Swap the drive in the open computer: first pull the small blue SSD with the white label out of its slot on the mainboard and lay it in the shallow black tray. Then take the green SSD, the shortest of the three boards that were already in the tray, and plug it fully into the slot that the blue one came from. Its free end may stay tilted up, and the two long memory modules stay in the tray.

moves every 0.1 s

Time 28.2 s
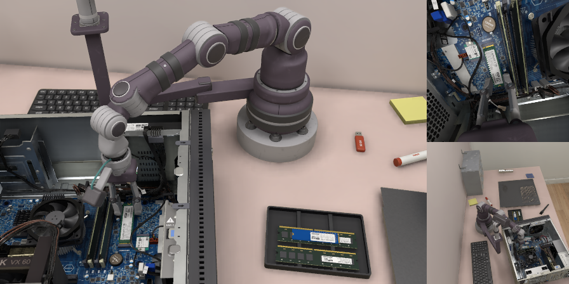C542 R458651375500600500400500497021e492588404

R501502500
R500502500
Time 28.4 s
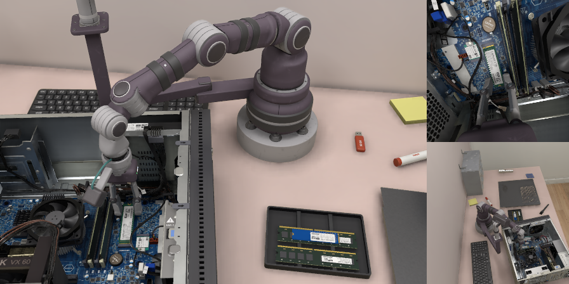C542 R458651375500600499400500498021e492587404

hold
R500501499
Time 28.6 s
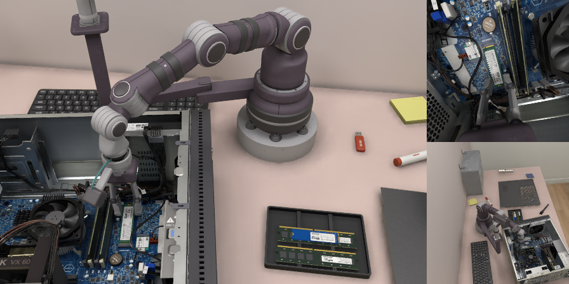C542 R458651375500600499400500497021e492587404

hold
hold
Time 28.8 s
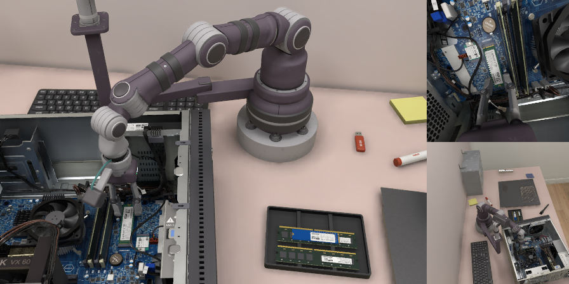C542 R458651375500600500400500497021e492588404

hold
R500500498
R501500497
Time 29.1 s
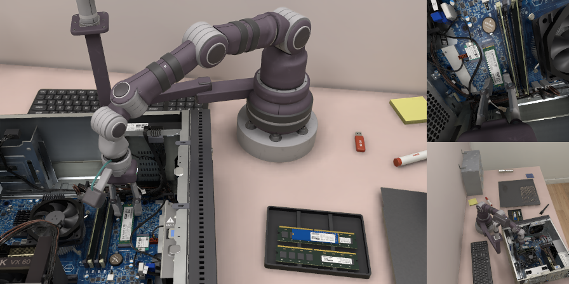C542 R458651375500600500400500497021e492588404

hold
R501500497
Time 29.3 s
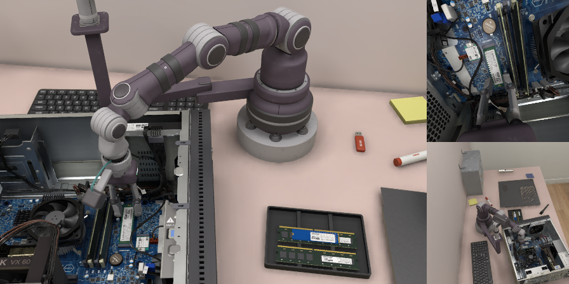C542 R458651375500600500400500498021e492588403

hold
hold
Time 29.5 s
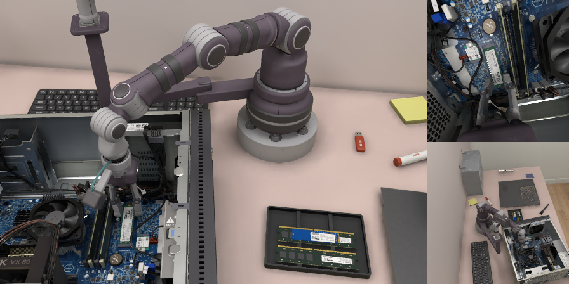C542 R458651375500600500400500498021e492589403

hold
R500500499
R500500499500500500510
R500500500500500500506
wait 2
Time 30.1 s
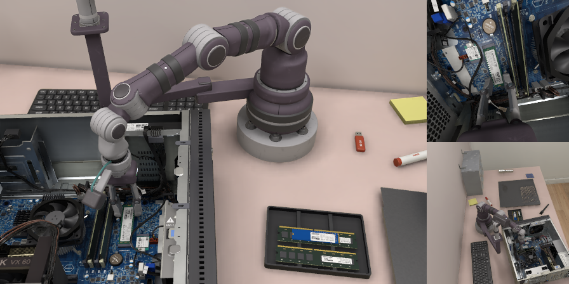C542 R458651375500600500400500497021e492589403

hold
hold
